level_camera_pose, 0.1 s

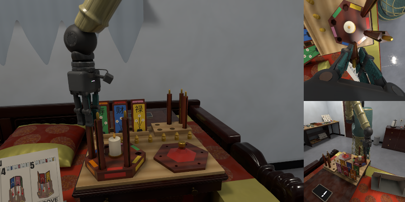R -197 199 558, 0 100 0, -36 0 -93, 19. Base. Camera 599, 0 25 97, 100 1 0
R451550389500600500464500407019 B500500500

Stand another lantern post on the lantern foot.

R451550389500600500464500407038
